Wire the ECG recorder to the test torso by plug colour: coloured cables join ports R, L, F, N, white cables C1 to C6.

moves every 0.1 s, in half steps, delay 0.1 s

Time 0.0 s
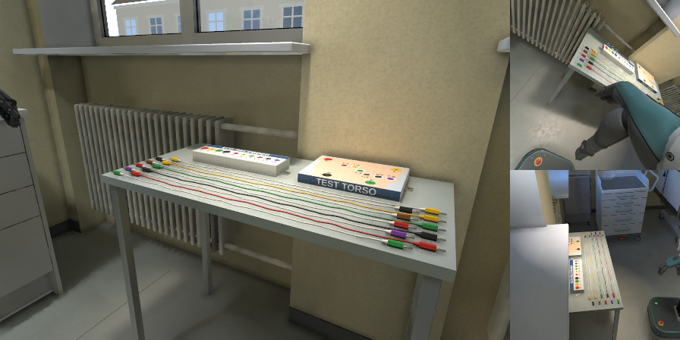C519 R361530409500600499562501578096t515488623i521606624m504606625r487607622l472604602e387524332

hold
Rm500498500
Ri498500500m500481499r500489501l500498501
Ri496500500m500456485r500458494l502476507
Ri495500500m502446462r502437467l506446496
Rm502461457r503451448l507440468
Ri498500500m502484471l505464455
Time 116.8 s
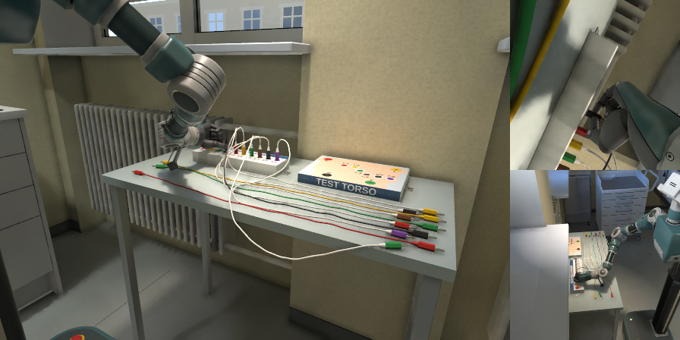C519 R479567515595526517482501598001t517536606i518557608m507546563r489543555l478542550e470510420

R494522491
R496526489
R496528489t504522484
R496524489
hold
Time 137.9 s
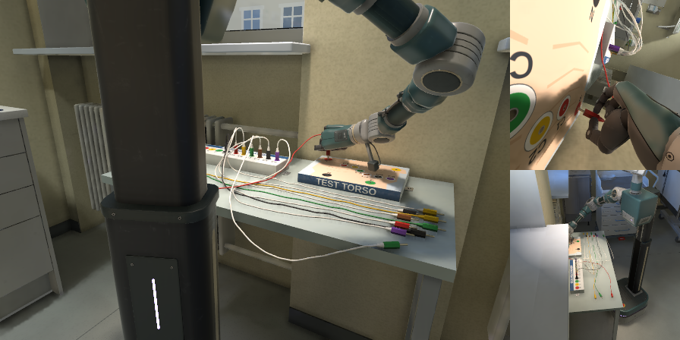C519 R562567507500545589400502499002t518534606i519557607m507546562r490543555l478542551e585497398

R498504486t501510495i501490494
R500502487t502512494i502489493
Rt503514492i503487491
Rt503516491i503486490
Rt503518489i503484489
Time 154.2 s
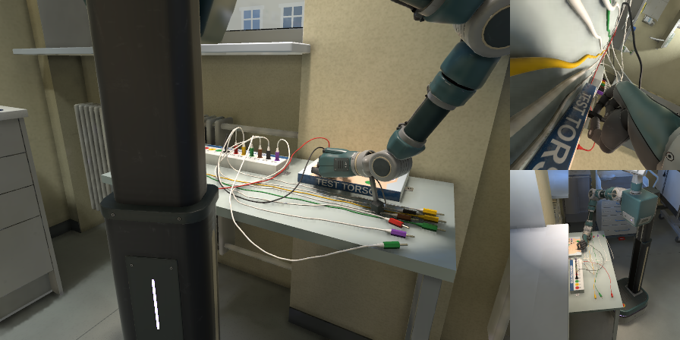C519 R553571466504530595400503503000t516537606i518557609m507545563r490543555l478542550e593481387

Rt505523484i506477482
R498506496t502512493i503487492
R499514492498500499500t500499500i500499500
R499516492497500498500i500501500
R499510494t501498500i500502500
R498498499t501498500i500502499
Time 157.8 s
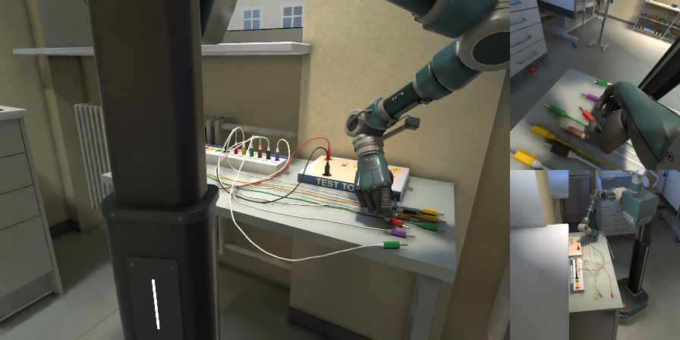C519 R577578406537591481455500411010t517530606i518565608m507544574r490540566l479539559e592486382

hold
hold
hold
R500506500
R501514498
R501520498501502498500
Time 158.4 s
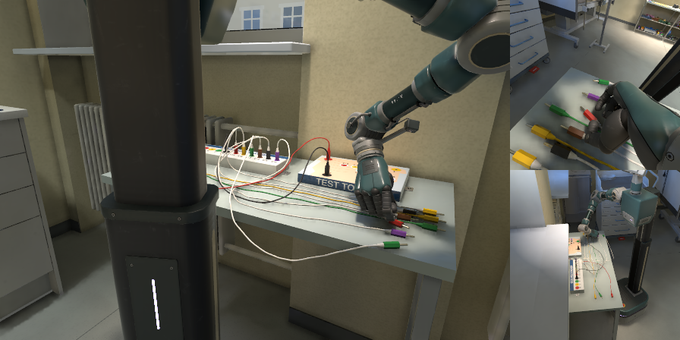C519 R577580406538591481456499410010t517530606i518565608m507544574r490540566l479539559e591487382

R500520497
R498516499
R498510499
hold
hold
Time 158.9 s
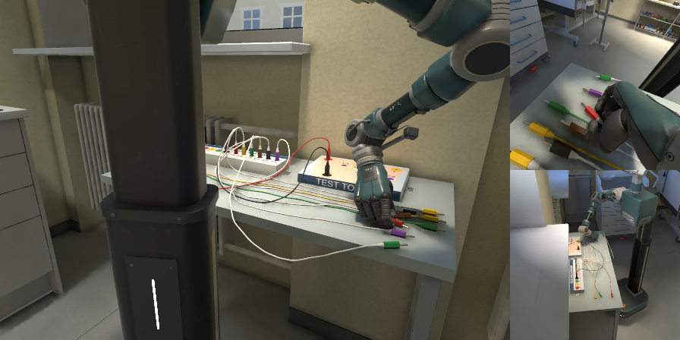C519 R577583406538590481455500411009t518530606i518565608m507544574r490540566l479539559e590489383

Rt500504500i501495500
hold
Ri501495500
R498502499t500502500i500495500
Rt500499500i500499499
Rt500503498i501495497m500500499r500500499l500500499
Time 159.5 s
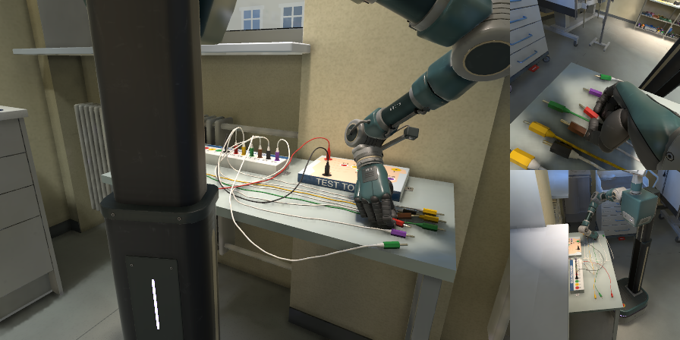C519 R578583406538590481455500411003t518533606i518559608m507544574r490540566l479539559e590489383

Rt500503499i501496498m500500498r500501498l500500498
Ri500496498m500500497
Rt500504499i500495498r500500498l501500498
Rm500500498r500500498
Rt500505498i501494498m500500498
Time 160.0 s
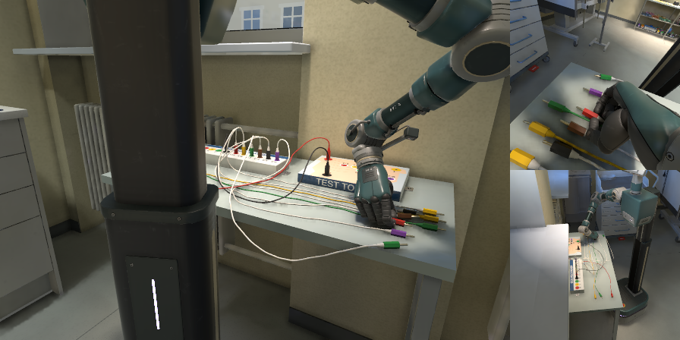C519 R578583406538590481455500411002t518534605i518558607m507544571r490541564l479539557e590490383

Rt500506498i501493497r500501498l500501499
hold
Rt500508497i501492496m500500499l500500499
R498498499
R497492500t501509496i502491495m500500498r499500499l500500499
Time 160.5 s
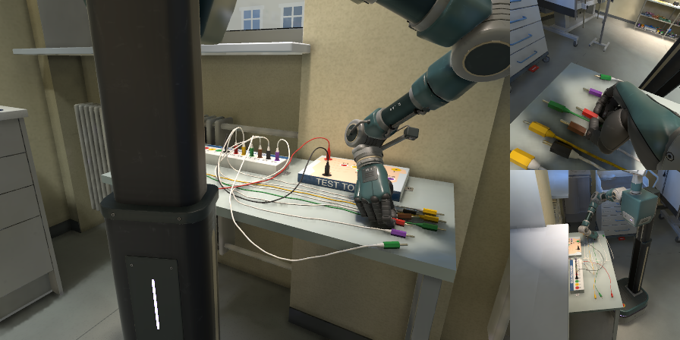C519 R578583406538590481455500411001t518534606i518557608m507544569r490541561l479540556e590489383

R495482504502502501500
R494472508505504504500t501511495i502489495r500500499
R494462518511512508500
R494456531517522513500t501512494i502488494m500500499r500501499l500500499
R496456545527532521500t502513493i503488492
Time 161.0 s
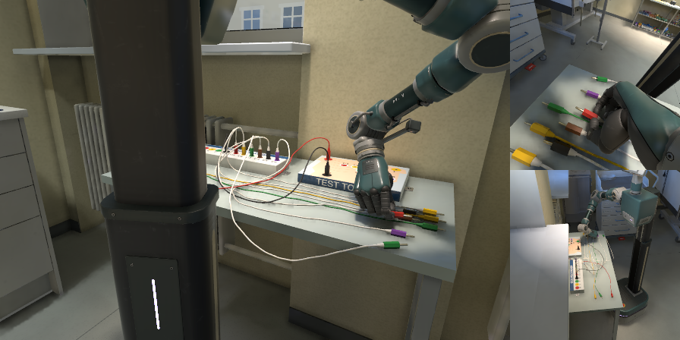C519 R577577409534593484450503413001t517534606i519556609m507544567r490541560l478540555e593482382

R496460555535542529500
R497464563543548536500t503514492i502487491m500500499r500500499l501501499
R496466568546552538500
R496466568548552539500t502515491i503486490r500500499
R497466570549554538500
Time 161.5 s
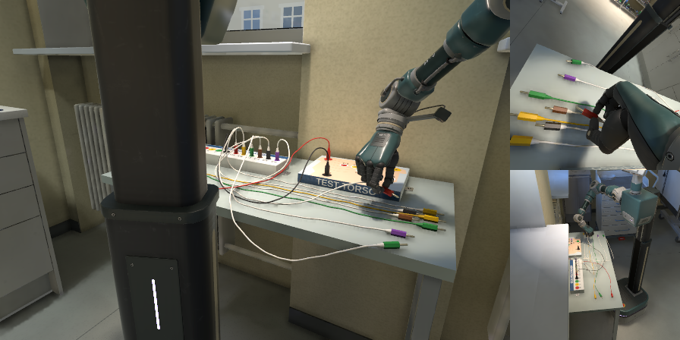C519 R575568425506599509420510441001t517534606i518556608m507544566r490542559l479541553e597460381

R496470578552552534500t502516491i503485490m500500499r500500499l500500499
R496476588555548530500
R495482602560544523500t502517490i503484489m500501498r500501498
R494486616563542516500t503518489i503484488
R491492627566540510500
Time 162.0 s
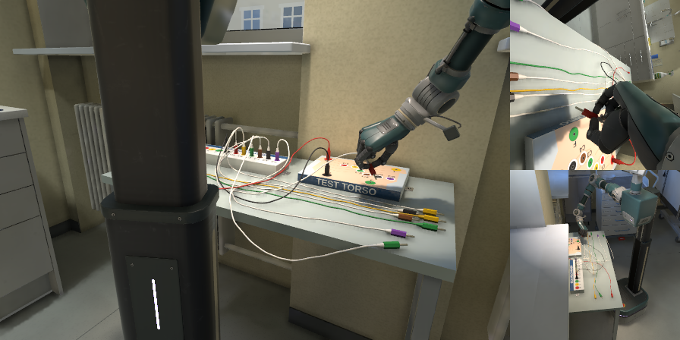C519 R573561448494585553402504482001t517535606i519556608m507545564r490543557l478541552e598454382

R490496636566538505500t503519488i504483487l500501499
R488500632562536502500
R489506620554532501500
R491514594543524500500
R492518567531518499500
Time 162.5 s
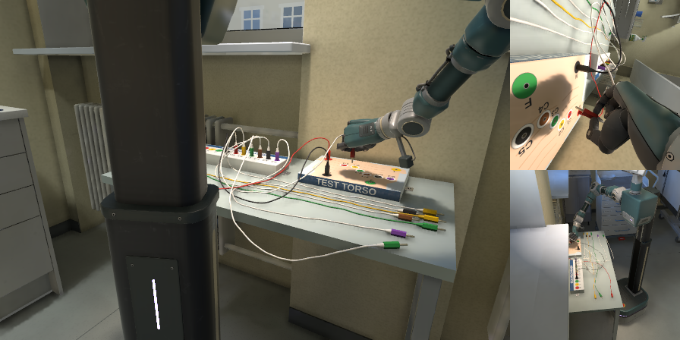C519 R572560481512549586401501513001t518535606i519556608m507545564r490543556l478542551e594479380

R493514542521512499500t502520488i504482487m500500499
R493512522
R497506510506502499500
hold
R497500500
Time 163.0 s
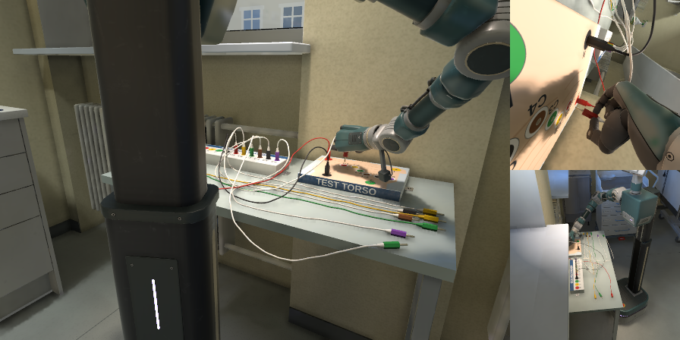C519 R572562490519538591402500520001t517535606i519556608m507545563r490543556l478542551e590489380

hold
hold
hold
hold
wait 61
R498504503494500498500
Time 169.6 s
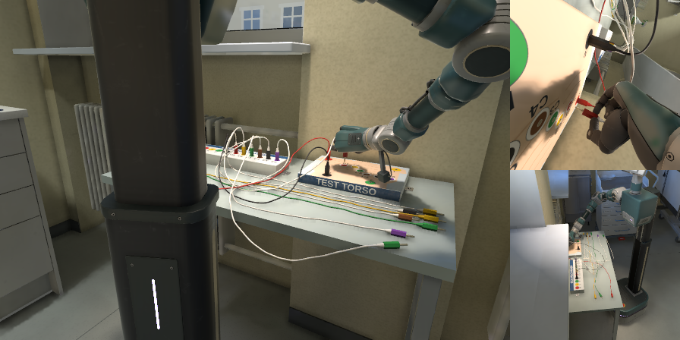C519 R572563490519537591402500520001t517535606i519556608m507545563r490543556l478542551e590490380

R498508506488502496500
R498510506488502496500
R498510503
R498512499496500499500
R497508498
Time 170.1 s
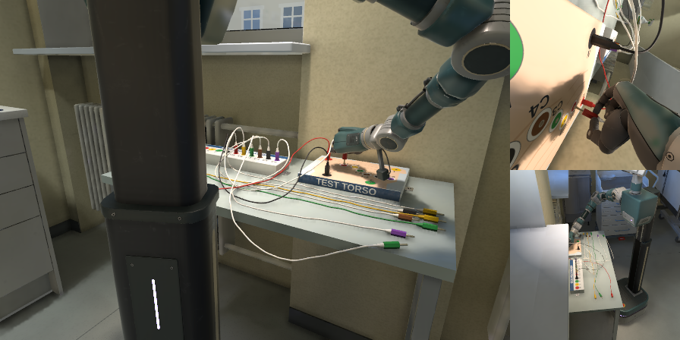C519 R572565491520543588402503521001t517535606i519556608m507545563r490543556l478542551e590489383

R496506495
R496504492
R497502488
R495502486
R495502486
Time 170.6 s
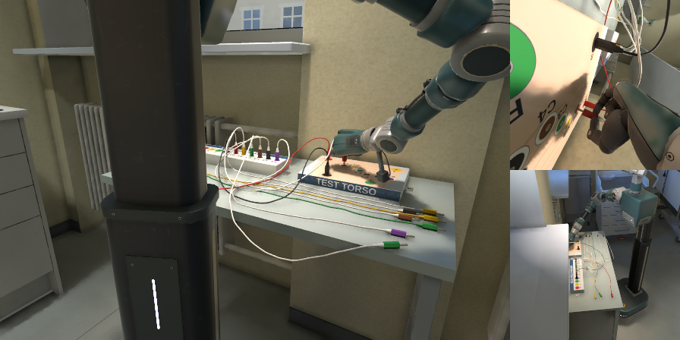C519 R572566490520544588402503521000t516535606i518556609m507545563r490543556l478542551e590489382

R495504486500500500500t504520488i505480486r499500499
hold
hold
hold
hold
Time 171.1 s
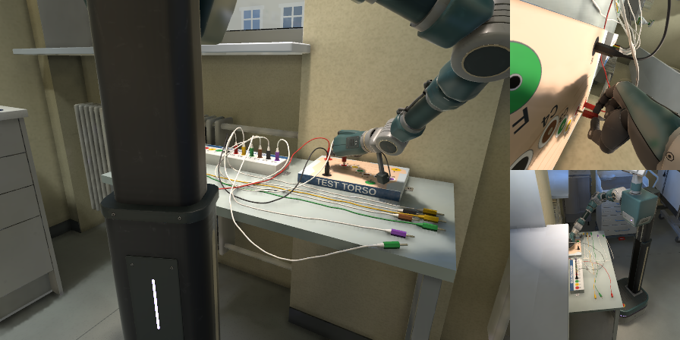C519 R571567489520543588402503521000t515536607i518557610m507545563r489543556l478542551e590490381

hold
hold
hold
hold
hold
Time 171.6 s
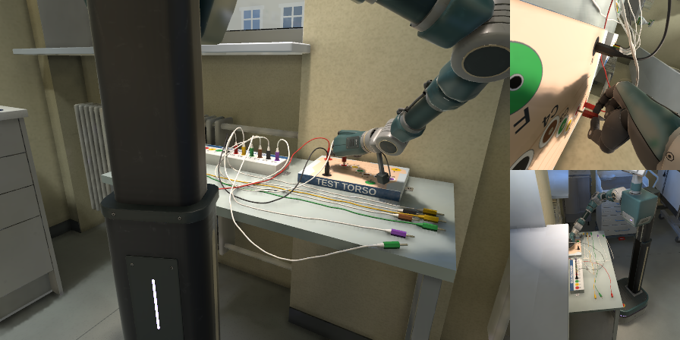C519 R571567489520543588402503521000t516536607i518557610m507545563r489543556l478542551e590490381

hold
hold
hold
hold
Rt504520487i505479484
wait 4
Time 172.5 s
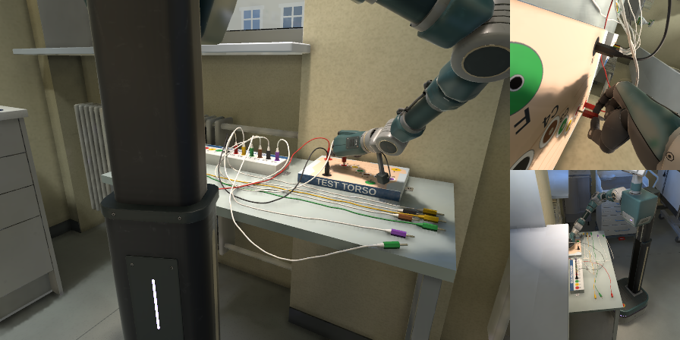C519 R571567489520543588402503521000t515536607i518557610m507545563r489543556l478542551e590490381

hold
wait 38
R501502496498500506500t505523484i506476481
R502506497497500510500t506525482i507474479
R501512496498500509500t506526482i507474478
R499518494498500506500
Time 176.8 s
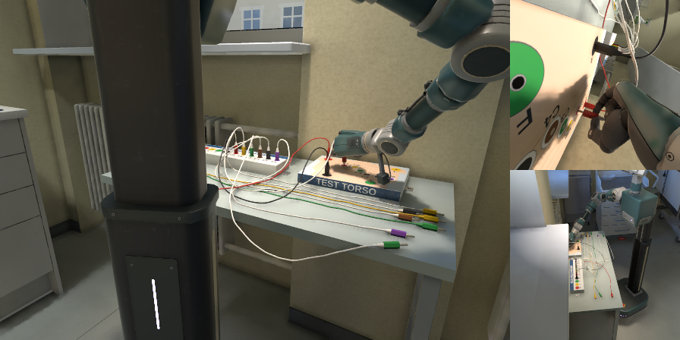C519 R572567489518544588402499521000t515536607i518557610m507545563r489543556l478542551e590490382

R498520493t506526481
R499524492
R498526489
R500526490
R500520490
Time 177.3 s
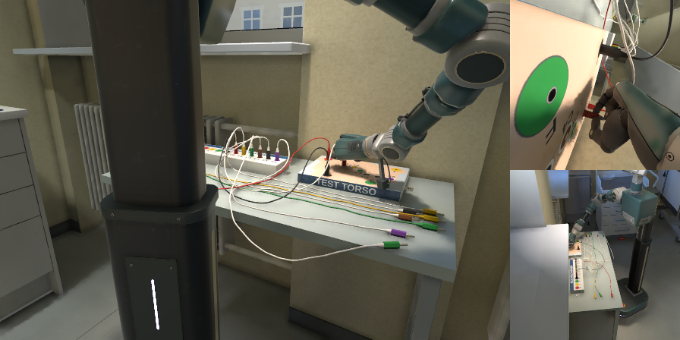C519 R572570489517544588402497521000t514537607i518557610m507545563r489543556l478542551e588493383

hold
R499520492
hold
hold
R499500502500500500500
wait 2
